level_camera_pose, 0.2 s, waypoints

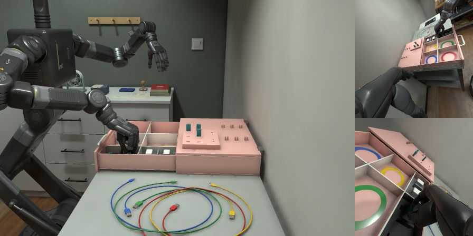R -174 460 1036, 6 100 1, 100 -6 -2, 5, tips 15 33 124, 16 60 126, 7 45 63, -10 43 56, -21 40 53. L -115 239 1583, 0 100 0, -53 0 85, 96, tips 15 12 123, 21 -106 124, 4 -106 125, -13 -107 122, -28 -104 102. Base. Camera 1324, 0 31 95, 100 0 0
R457615509506600501600494498005t500500500i500500500m500500500r500500500l500500500 L471560646500600500447500585096t500500500i500500500m500500500r500500500l500500500 B500500500

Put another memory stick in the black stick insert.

R456615509505600500600495498003r500500499l500499501
